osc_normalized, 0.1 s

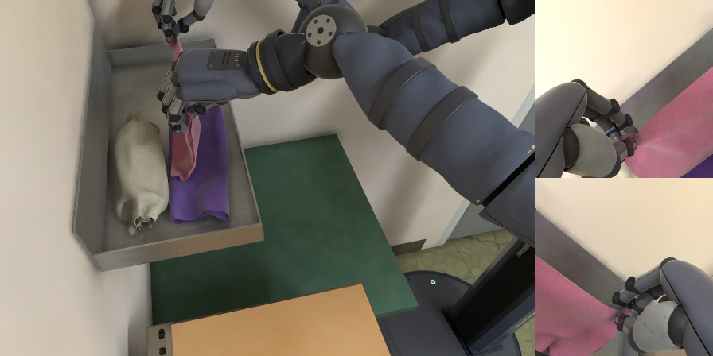R 684 -364 453, 41 -11 -91, 91 -5 42, 0, tips 15 51 120, 26 56 126, 4 57 126, -13 51 122, -28 53 109. L 696 -146 458, 36 -23 -91, -85 33 -42, 0, tips 18 -46 121, 23 -58 126, 5 -56 125, -13 -51 122, -28 -53 109. Camera 713 286 818, -18 -62 -76, -96 28 -1

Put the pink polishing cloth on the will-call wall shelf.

[-0.036, 0.005, -0.027, 0.000, 0.000, 0.000, 1.00, 0.000, 0.000, 0.000, 0.000, 0.000, 0.000, 0.000, 0.000, 0.000, 0.000, 0.000, 0.000, 0.000, 0.000, 0.000, -0.032, 0.001, -0.023, 0.000, 0.000, 0.000, 1.00, 0.000, 0.000, 0.000, 0.000, 0.000, 0.000, 0.000, 0.000, 0.000, 0.000, 0.000, 0.000, 0.000, 0.000, 0.000]
